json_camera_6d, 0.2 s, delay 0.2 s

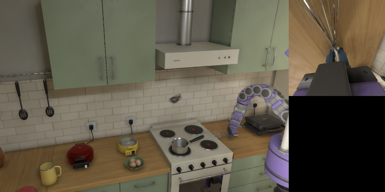R 812 369 2129, 8 67 74, -17 -72 67, 19. Base. Camera 1129, -1 -94 -35
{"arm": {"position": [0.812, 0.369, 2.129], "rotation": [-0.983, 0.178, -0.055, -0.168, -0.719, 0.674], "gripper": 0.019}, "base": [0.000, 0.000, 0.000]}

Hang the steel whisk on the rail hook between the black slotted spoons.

{"arm": {"position": [0.813, 0.311, 2.105], "rotation": [-0.990, 0.137, -0.044, -0.131, -0.725, 0.676], "gripper": 0.000}, "base": [0.000, 0.000, 0.000]}
